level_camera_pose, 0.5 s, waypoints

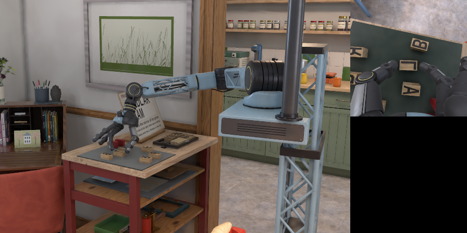R -251 575 1977, -20 88 -43, -92 -2 39, 56, tips 0 -41 176, 30 124 157, 0 38 178, -30 124 157. Base. Camera 616, 0 21 98, 100 -1 0
R437644744480588457408498539056t500500500i500500500m500500500r500500500 B500500500

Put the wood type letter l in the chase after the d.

R437646744480588457408498539040t500507500i500500501m500492500
